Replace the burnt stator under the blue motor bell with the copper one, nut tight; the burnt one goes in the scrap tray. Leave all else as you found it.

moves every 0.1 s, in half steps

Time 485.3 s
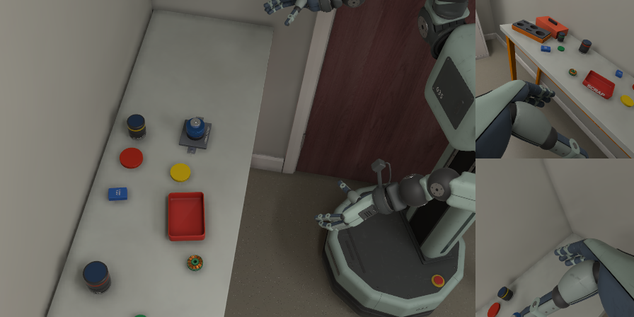C556 R540765547422533447452522585081t513490603i518589604m503590605r489590602e634696528 L569793422443554562553467578081t513510603i518411604m503411605r489410602e662729379

R502500504 L503498501
B503502502
R503498501 B512509508
B524517515
B535524522
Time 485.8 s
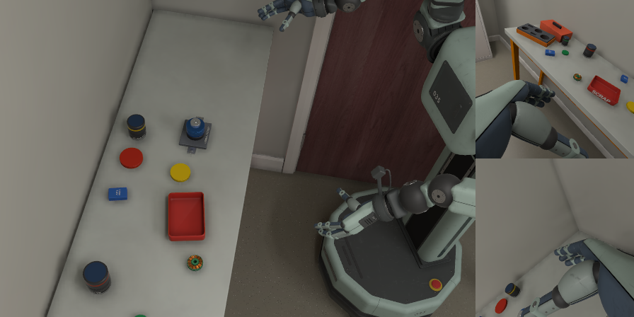C556 R536765541423533445450523583081t513490603i518589604m503590605r489590602e629696522 L568792416441554561552467579081t513510603i518411604m503411605r489410602e661729374

B543530527
R494502492 B546533530
B547534530
B544532529
L508494508 B538527525
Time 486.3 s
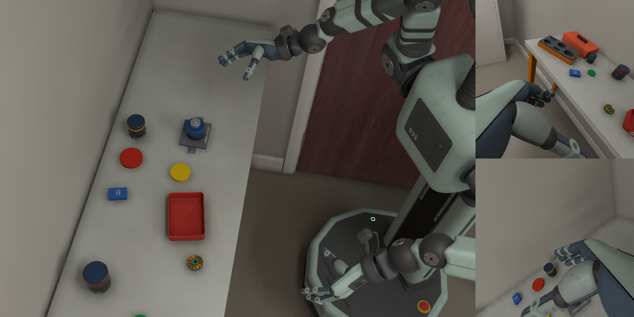C556 R511766498430534437441522578081t513490603i518589604m503590605r489590602e608696493 L557794378435554554542466584081t513510603i518411604m503411605r489410602e656729349

B529521519
B519513512
B508505505
hold
hold
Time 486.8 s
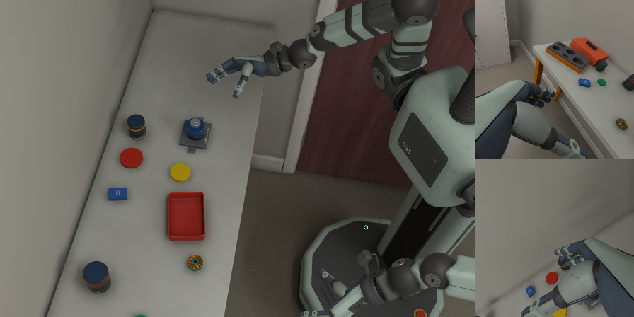C556 R505765484432533434438522575081t513490603i518589604m503590605r489590602e601696482 L555793366433554551539467586081t513510603i518411604m503411605r489410602e655729340

hold
hold
hold
hold
hold
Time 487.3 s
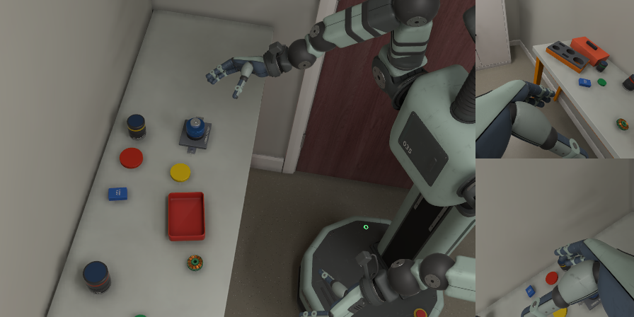C556 R505765483433534434438522575081t513490603i518589604m503590605r489590602e601696482 L555794365433554552539466586081t513510603i518411604m503411605r489410602e655729340

hold
hold
hold
Rr500499500
Ri501500500m501500500r500483501
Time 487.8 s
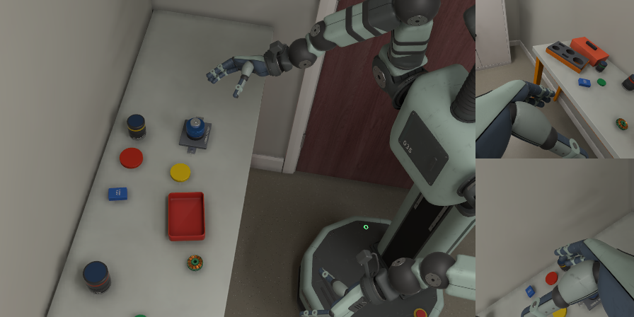C556 R505765484433533434438522575081t513490603i518589604m503590605r489590602e601696482 L555793365433554551539466586081t513510603i518411604m503411605r489410602e655729340

Ri502500500r501456489
Rm502500500r502447464
Rr502463455
Rr501486465
hold
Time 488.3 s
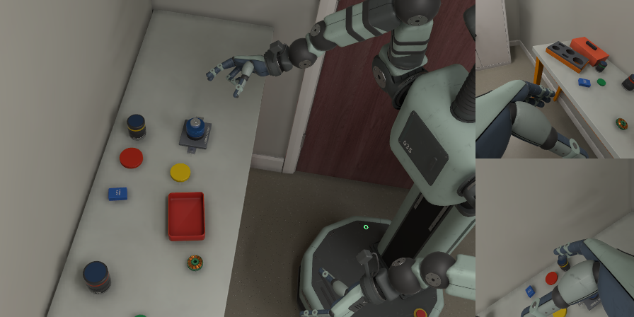C556 R505765484433533434438522575081t513490603i520589604m505590605r491534559e601696482 L555793365433554551539466586081t513510603i518411604m503411605r489410602e655729340

Rr500500495
hold
R498504505503500497500
R495512509508498492500t500502501i500498501m500498500
R490520513514498488500t500504501i500496501r500500499
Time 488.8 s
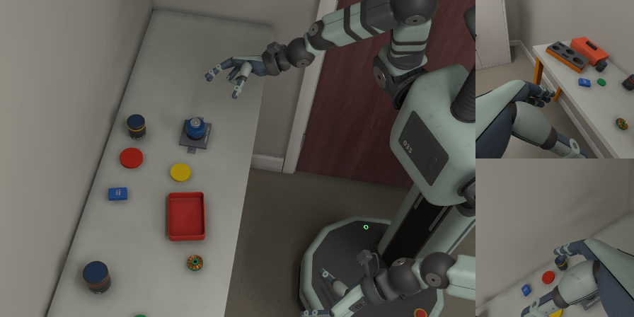C556 R504767485435539435438521575081t513490604i520588605m505589605r491534556e600696482 L555793365433554551539466586081t513510603i518411604m503411605r489410602e655729340

R487526516517498484500t500513503i500491502m500493501r500500498
R484534520522496480500t500501500i500497500m500498500r500500499
R481538521526496478500t500502500i500498500m500496500
R481540521526496478500t500503500m500499500
R481538521526496478500t500518501i500492501m500492500r500500499
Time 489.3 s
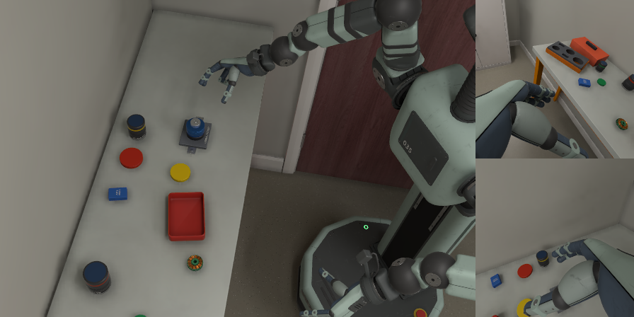C556 R499778490447564445439516578073t513498605i520582606m505584606r491534555e592698481 L555794365433554551539466586081t513510603i518411604m503411605r489410602e655729340

R481538521526496478500t500502500i500498500m500498500r500500501
R481540521527496476500t500500499i500497499m500496499
R480540519527496476500t500496499i500499499m500497500
R480540519526496478500t500507500i500497500m500495500r500500499
R480540519526498478500t500500499i500499500m500499500r501500500
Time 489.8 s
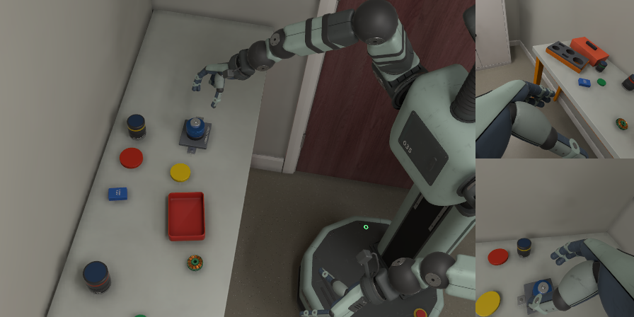C556 R494790496465586462439510579060t513505605i520577605m505577605r491534555e581705476 L555794365433554551539466586081t513510603i518411604m503411605r489410602e655729340

R480540519526498478500t500502500i500496500m500497500
R482542518526496478500t500503500i500495500m500495500r500500501
R482546518526496478500i500495500m500493500
R481550517526496478500t500504500i500495500
R484554513525496477500t500503500i500495500m500495500
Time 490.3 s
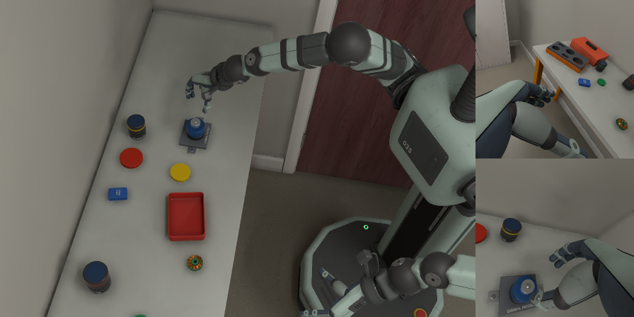C556 R489802500484597483438504578051t513508605i520571605m505571605r492534556e569715471 L555793365433554551539467586081t513510603i518411604m503411605r489410602e655729340

R488556512524496479500t500503500i500496500m500496500
R491554510521496483500t500503500
R496544506514498488500t500510499i500495500m500495499r500500499
R499532503510500492500t501522496i499489499m500489498r500500497
R503518501t499500500i501500500m500501500r500500499
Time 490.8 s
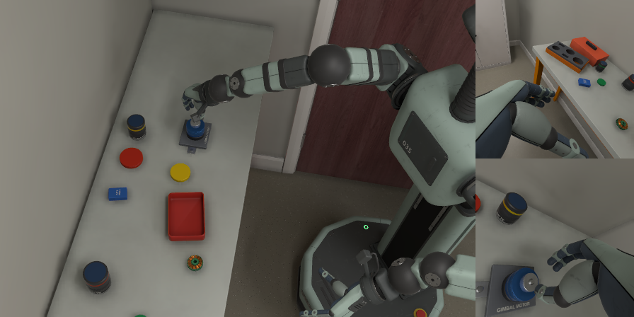C556 R487816502500600500437500577026t513523603i519561605m505561604r492534554e561728466 L555794365433554551539466586081t513510603i518411604m503411605r489410602e655729340

Rt500494501i501503500m500503501r500500501
Rm500506501
hold
R501498502t500498500
hold
R502498504
hold
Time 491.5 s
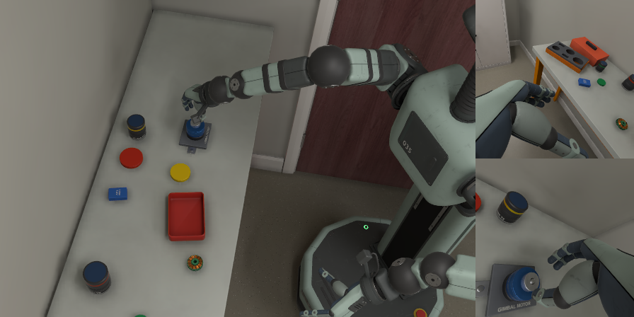C556 R487816502500600500437500577041t513513605i520566605m505567605r492534556e561728466 L555793365433554551539466586081t513510603i518411604m503411605r489410602e655729340

R502498504
hold
hold
R502508499t500501500i500499500m500498500
R501516497t500505499i499498500r500500499
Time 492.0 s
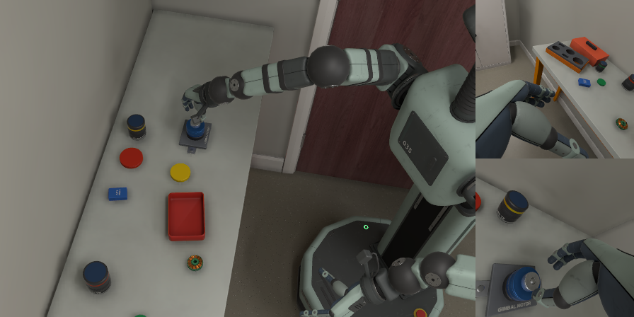C556 R487817503500600500437500577041t513513605i520566605m505566605r492534556e560728466 L555793365433554551539466586081t513510603i518411604m503411605r489410602e655729340

R501524497t500501500i500499500m500499500r500500499
R501530497m500499500r500500499e490526491
R502528499r500500501
R503520501r500500501
R503510501
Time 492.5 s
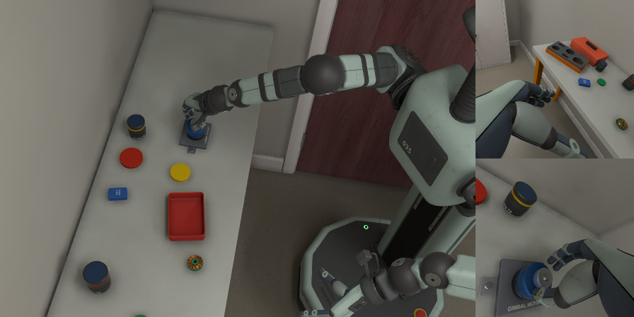C556 R487824502500600500437500577039t513514605i520565605m505565605r492534556e558733465 L555794365433554551539466586081t513510603i518411604m503411605r489410602e655729340

R501502502
hold
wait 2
R503502501
R503506501
R501508502
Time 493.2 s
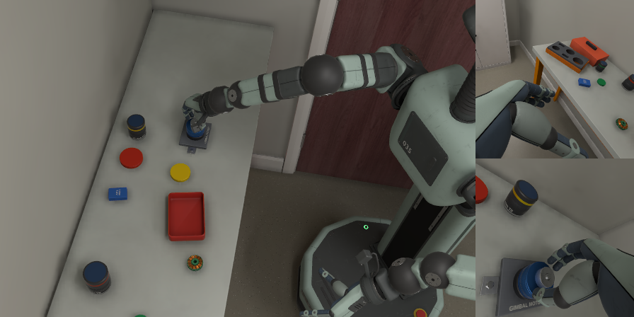C556 R487825502500600500437500577039t513514605i520565605m505564605r492534556e558734465 L555793365433554551539466586081t513510603i518411604m503411605r489410602e655729340

R501508502
R502508504
R502506504
R503506501
R503498501m500501500
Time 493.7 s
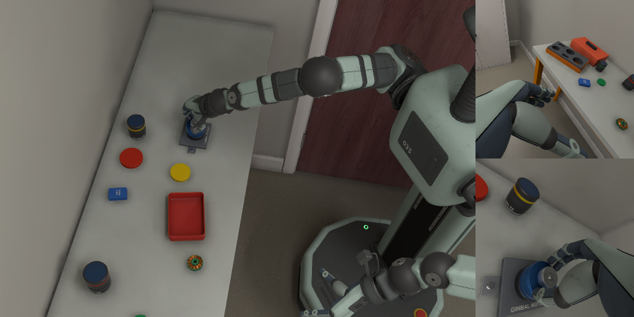C556 R487827502500600500437500577039t513514605i520565605m505564605r492534556e557735465 L555793365433554551539467586081t513510603i518411604m503411605r489410602e655729340

R503498501
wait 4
R501498502t500502500i500499500m500499500
R501496502t500505500i500495500m500496500
Rt500505500
Rt500505500i500495500m500495500
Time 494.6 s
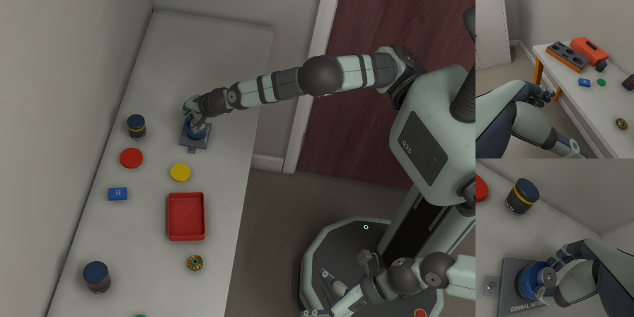C556 R487826502500600500437500577032t513517605i520561605m505562605r492534556e557735465 L555793365433554551539466586081t513510603i518411604m503411605r489410602e655729340

R503498503t500505500i500495500m500496500
Rt500505500i500495500m500496500
Rt500505500i500495500m500496500
R501500502500496500500t500500499i500495500m500496500
R501500502500484500500i499500500m500498500
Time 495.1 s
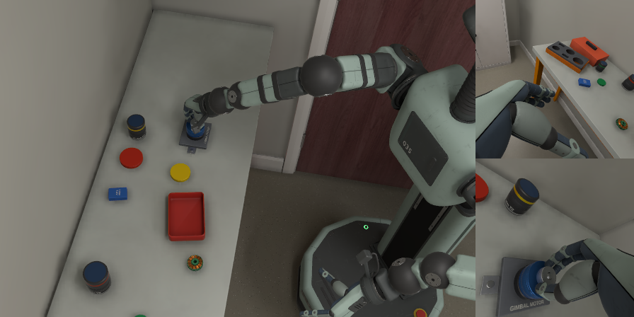C556 R487826502500600500436500577023t513521605i520556606m505557605r492534556e558734465 L555793365433554551539466586081t513510603i518411604m503411605r489410602e655729340

R501500502500470500500t500511498i499496499m500497499r500500499
R503500501500456500500t501521494i499492497m500494497r500500497
R503498501500446500500t502527491i499488496m500490496
R501498502498442501500t502525491
R499498503498440501500i498488496m500489496r500500498
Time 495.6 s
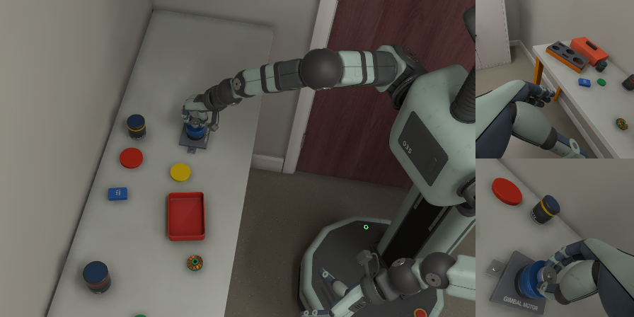C556 R487826502500600500412500548020t513523604i521555605m505556605r492534553e557731469 L555794365433554552539466586081t513510603i518411604m503411605r489410602e655729340

R499498503500440500500r500500498
R499498503500440500500r500500498
R501498502498440501500
R499498503498442501500r500500498e477508549
R499498503500450500500
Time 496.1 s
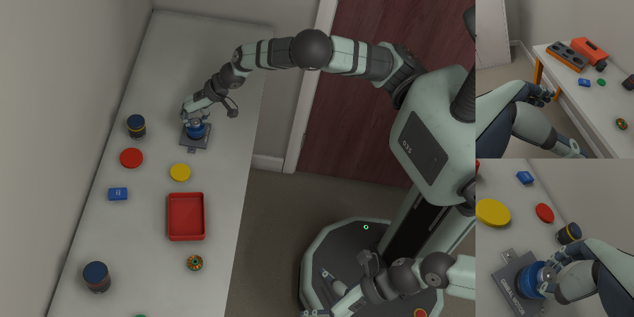C556 R487826502500600500401500488020t513523604i521554605m506555605r492534550e552731481 L555793366433554551539466586081t513510603i518411604m503411605r489410602e655729340

R501498502500462500500
R501498502500480500500m499490496r500501498
hold
hold
R498498501500500500500t502519494i498491497m500493497
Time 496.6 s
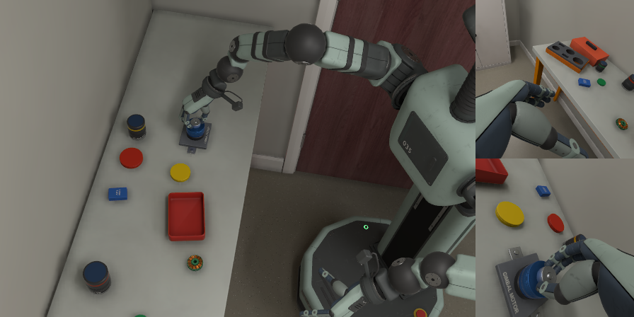C556 R487826502500600500405500470020t513523604i521554605m505555605r492535548e550732486 L555793365433554551539466586081t513510603i518411604m503411605r489410602e655729340

R496498502t501506498i499497499m500497499
Rt500499500i500501500m500501500r500500501
R496498500
R496498500t500501500i500501500m500502500
R495500498t500502499i500502500m500502500
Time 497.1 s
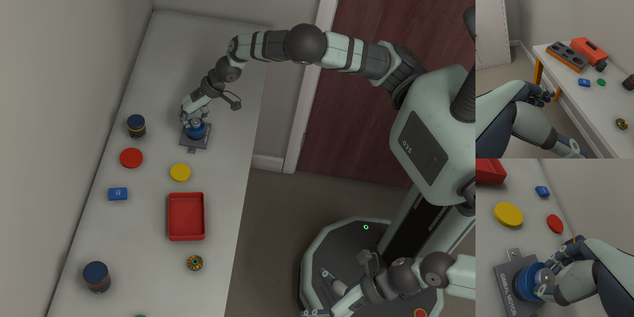C556 R486826502500600500405500470026t513517605i521555605m505557605r492535549e550732486 L555793366433554551539467586081t513510603i518411604m503411605r489410602e655729340

R490500498t500501499i500504500m500504500
R487498499t499498499i500507500m500507500r500499502
R480500508t499497499i500508500m500508500r500499504
R473500518r500499505
R467500509t499504499i499504500r500500504
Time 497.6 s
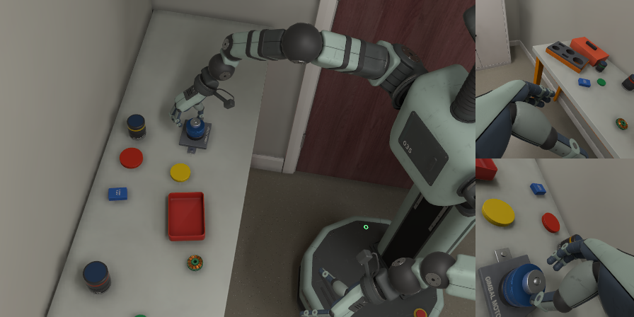C556 R481826504500600500405500470045t512508604i521564605m505565605r492534553e548734488 L555793366433554551539467586081t513510603i518411604m503411605r489410602e655729340

R466500492r500500503
R475498476t501507500
R490498465t503506500
R511498465
R528500473t504502501
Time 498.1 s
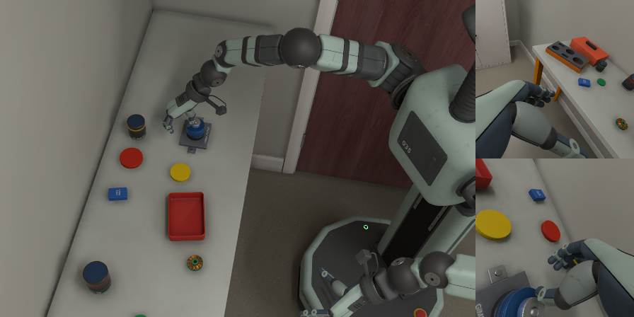C556 R477826497500600500405500470037t511517603i520566605m505566605r492534555e548735486 L555794366433554551539466586081t513510603i518411604m503411605r489410602e655729340

R537500491t503499501
R539498510t502496501
R529498527t500494501
R514500538t498494501
R493500540t496494500
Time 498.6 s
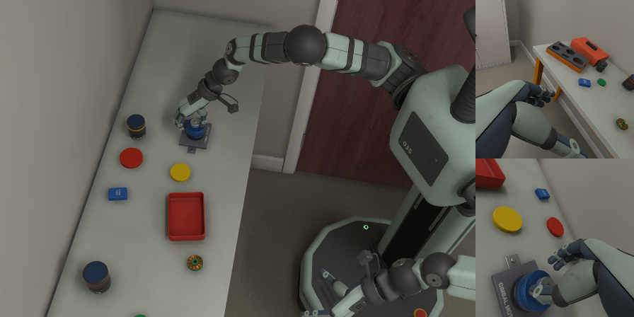C556 R484826500500600500405500470042t518511605i520566605m505566605r492534555e550732485 L555793365433554551539466586081t513510603i518411604m503411605r489410602e655729340

R475500534t493497500
R464500513t493502499
R461500495t495506500
R471500477t498507500
R488498466t501507500
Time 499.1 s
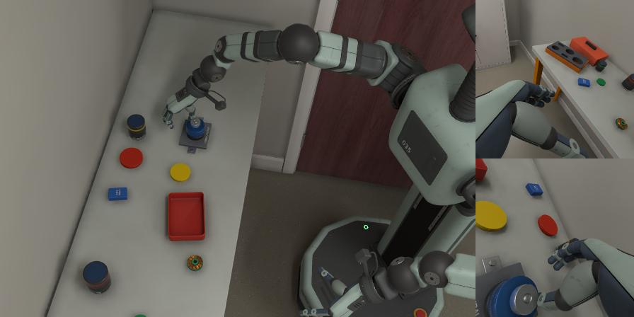C556 R476826501500600500405500470042t507511604i520566605m505566605r492534555e547736489 L554794366433554551539467586081t513510603i518411604m503411605r489410602e655729340

R510496466t503505500
R528498473t505503500
R539498490t505499500e510492476
R541500509t505495501
R530500526t502492501
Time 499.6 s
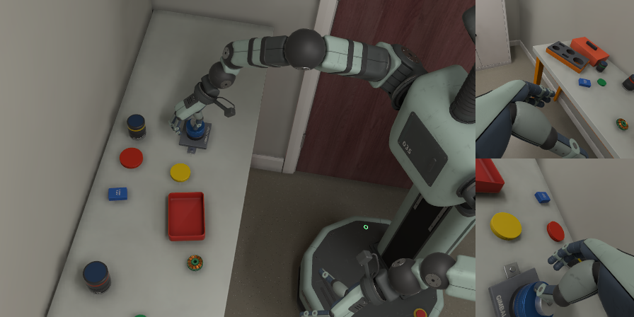C556 R483826497500600500405500470034t516519604i520566605m505566605r492534555e550733483 L555794365433554551539466586081t513510603i518411604m503411605r489410602e655729340

R516500539t499492501
R495500541t496493500
R475500534t493496500
R463500515t493501499
R462500496t495505500
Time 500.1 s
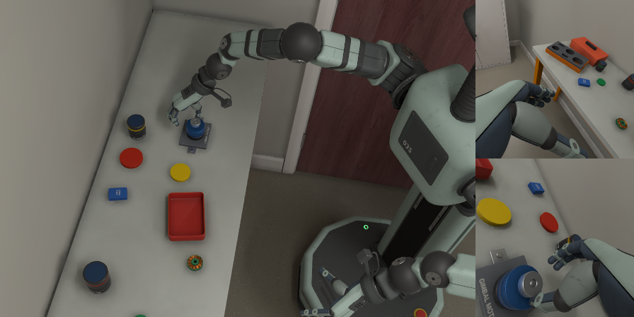C556 R479826504500600500405500470047t510506604i520566605m505566605r492534555e548734489 L555793366433554551539467586081t513510603i518411604m503411605r489410602e655729340

R473498477t498507500
R490498465t501507500
R511498465t503506500
R528498473t505503500
R539498490t506498501
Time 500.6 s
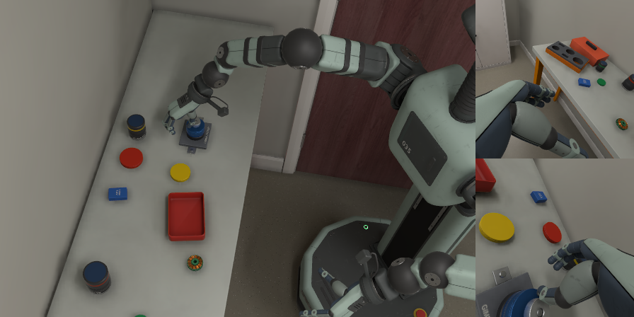C556 R479825496500600500405500470034t511519604i520566605m505566605r492534555e549734485 L555794365433554551539466586081t513510603i518411604m503411605r489410602e655729340

R541500509t505495501
R531500528t502493501
R516500539t499493501
R495500541t497493500
R478500535t494496500
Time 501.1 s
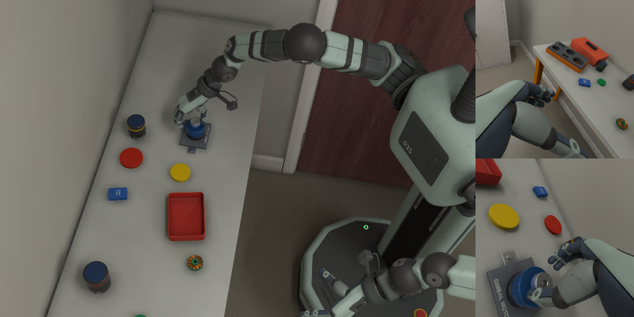C556 R483825502500600500405500470046t517507605i520566605m505566605r492534555e549732487 L555793365433554551539467586081t513510603i518411604m503411605r489410602e655729340

R465500515500500500500t493501500
R462500496t494506500
R473500477t498508500
R488498466t501509500
R510496466t504507500
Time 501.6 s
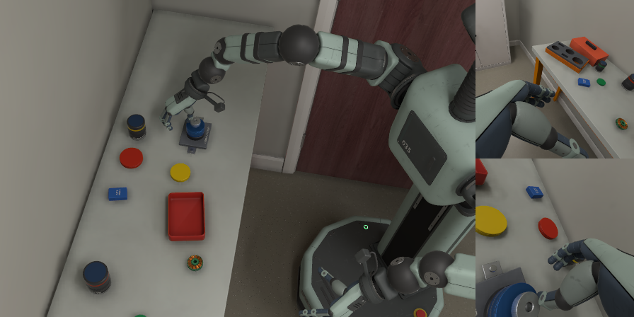C556 R476825499500600500405500470039t507514604i520566605m505566605r492534555e548735488 L554794366433554551539467586081t513510603i518411604m503411605r489410602e655729340

R528498473t505504500
R538500488t506499500
R542500508t505495501e507492486
R533500527t502493501
R514500538t499493500
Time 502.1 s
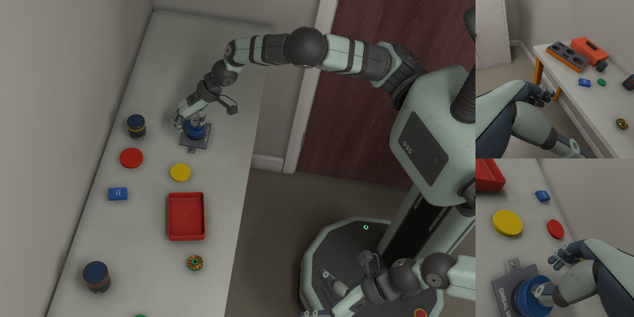C556 R484825498500600500405500470039t517514605i520566605m505566605r492534555e550732484 L555793365433554551539466586081t513510603i518411604m503411605r489410602e655729340

R492500538t497495500
R476500532t496499500
R466500512t496503500
R465500493t498506500
R475498476t500506500
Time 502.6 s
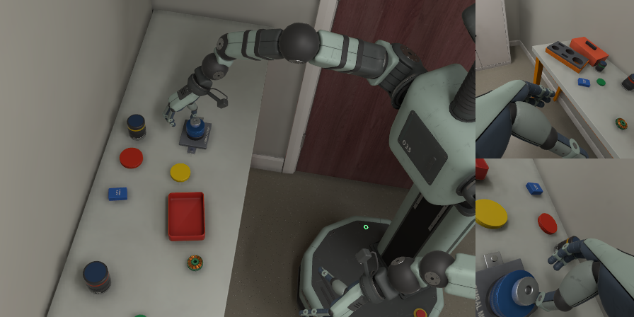C556 R477826502500600500405500470042t510511604i520566605m505566605r492534555e547735489 L555793366433554551539467586081t513510603i518411604m503411605r489410602e655729340

R490498465t502505500
R512498467t503503500
R529498475
R536498494t502498500
R537498511t501497500
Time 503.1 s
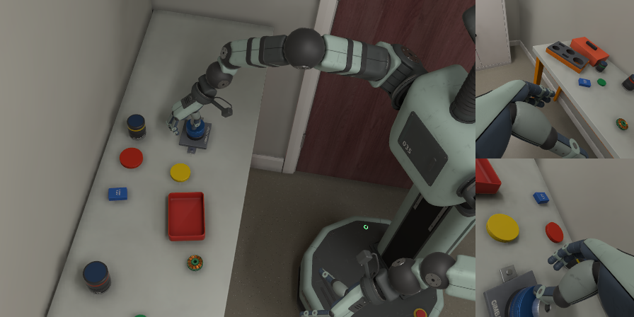C556 R481825496500600500405500470036t515517604i520566605m505566605r492534555e550733484 L555794365433554551539466586081t513510603i518411604m503411605r489410602e655729340

R527498528t499496500
R515498535t498496500
R504500526t496497500
R500500511t496500500
hold
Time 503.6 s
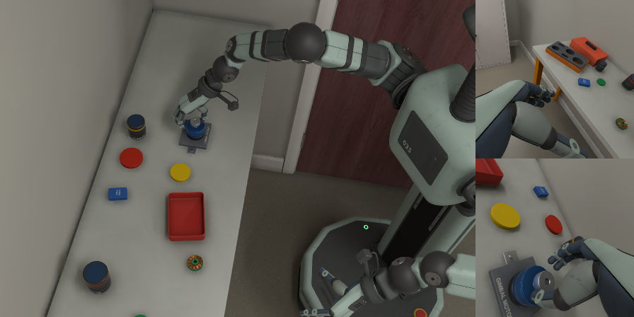C556 R484825501500600500405500470043t513510604i520566605m505566605r492534555e550732486 L555793366433554551539467586081t513510603i518411604m503411605r489410602e655729340

Rt498502500
Rt499503500
hold
R494498507t500504500
R482498518
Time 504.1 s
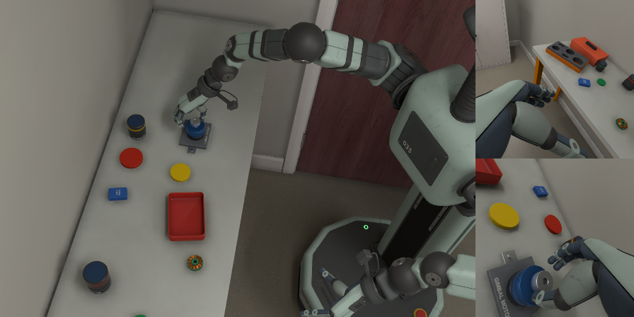C556 R483825502500600500405500470043t511510604i520566605m505566605r492534555e550732487 L555793366433554551539467586081t513510603i518411604m503411605r489410602e655729340

R470500517t501505500
R464500502t502506500
R472500484t503505500
R483498470
R501498465
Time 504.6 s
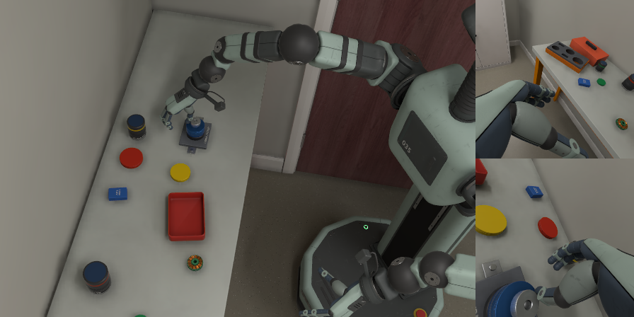C556 R476825499500600500405500470037t512516604i520566605m505566605r492534555e547735489 L555794366433554551539467586081t513510603i518411604m503411605r489410602e655729340

R520498470t502499500
R532498484t501497500
R538498502e510490483
R534500518t499495500e505494496
R520500533t497495500e498498512
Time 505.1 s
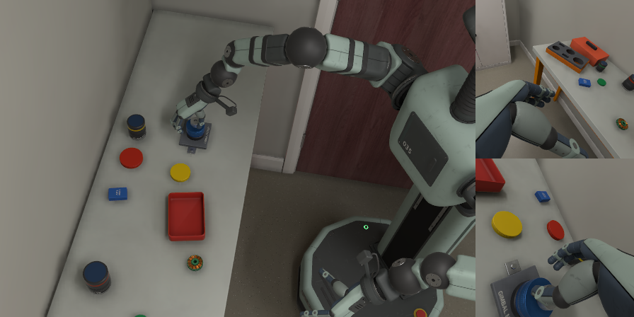C556 R484825498500600500405500470040t516513604i520566605m505566605r492534555e550732484 L555793365433554552539466586081t513510603i518411604m503411605r489410602e655729340

R509498533e494502518
R501498519t496499500
Rt497501500
Rt498502500
Rt499503500
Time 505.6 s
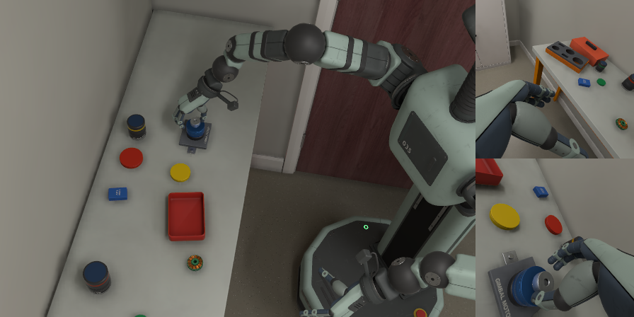C556 R484825501500600500405500470044t511509604i520566605m505566605r492534555e550732486 L555793366433554551539467586081t513510603i518411604m503411605r489410602e655729340

Rt500504500
R503498501t501501500i500499500m500499500
R510498504t501502500i500500501m500500501
R516496506t502506500i500498500m500498500
R515496505t501511499i500495499m500496499r500500498
R512498504t501514498i500493499m500493498
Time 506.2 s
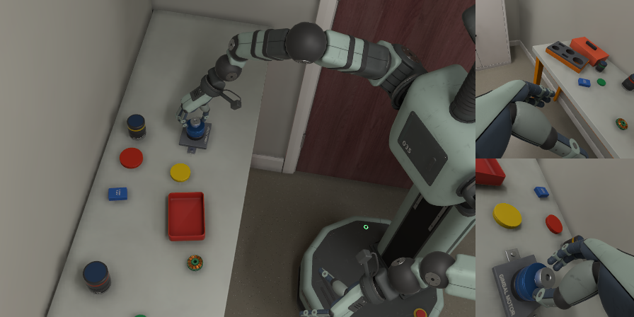C556 R486825502500600500405500470036t513515604i520563605m505564605r492534555e551731486 L555793366433554551539467586081t513510603i518411604m503411605r489410602e655729340

Rt500501500i500498500m500498500r500500501
R503498501t500499501i500497501m500497501
Rt500496501i500497500m500497501
Ri500496500
Ri500495500m500496500
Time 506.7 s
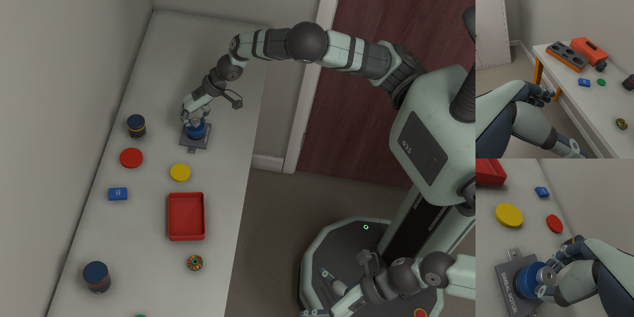C556 R487825502500600500405500470027t513518604i520558605m505558605r492534556e551731486 L555793366433554551539467586081t513510603i518411604m503411605r489410602e655729340

Rm500496500
Ri501500500m500496500
Rt500504499i500499499m500499499
Rt501509499i499496499m500498499r500500498
R503494503t501513498i499494499m500496498
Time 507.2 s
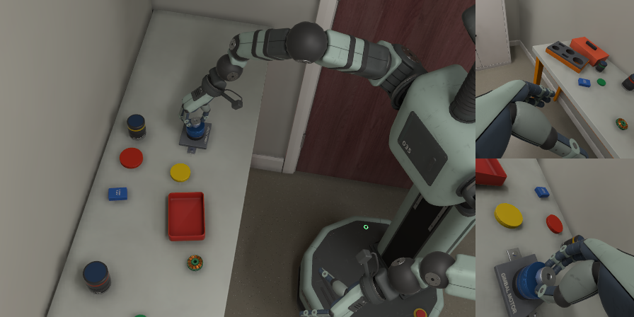C556 R487825502500600500405500470024t513520604i520556605m505556605r492534555e551730486 L555793366433554551539467586081t513510603i518411604m503411605r489410602e655729340

R503486501t501511498i499494499m500495498r500500497
R503480501t500511497i499492498m500493498
R504480498t500507498i499494498m500494498r500500498
R515482489500506500500m500495499r500500498
R530486479500514500500i500495499r500500498
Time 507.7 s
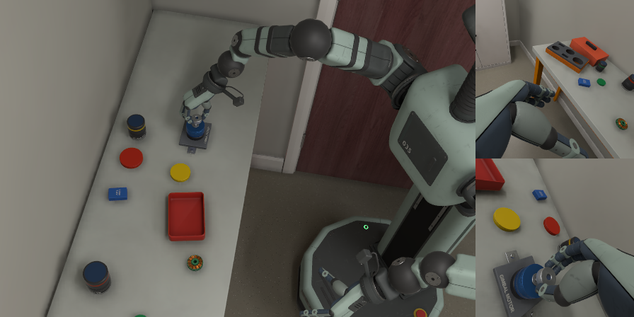C556 R488821501500600500404500472022t513520604i520554605m505555605r492534552e553727484 L555793366433554551539467586081t513510603i518411604m503411605r489410602e655729340

R549500467500522500500t501509498i500496499r500500498
R564518456500528500500
R567536453500530500500r500500498
R564548456502528499500e528504447
R554550464502524499500e514500477
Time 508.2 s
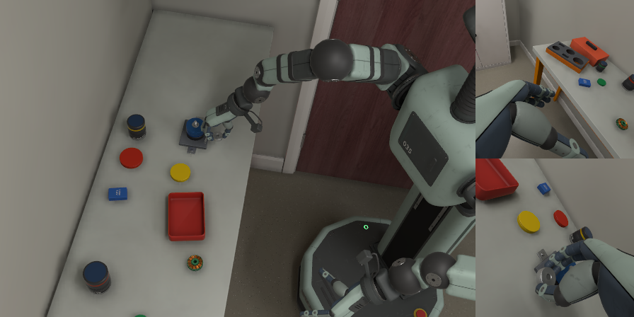C556 R504827489500600500400500497022t513520604i520554605m505555605r492534549e562725468 L555794365433554551539466586081t513510603i518411604m503411605r489410602e655729340

R541544474500518500500r500501498e501504491
R524538486500510500500e489510505
R511532495500504500500e481512517
R503518501e485508515
R501506502r500501500
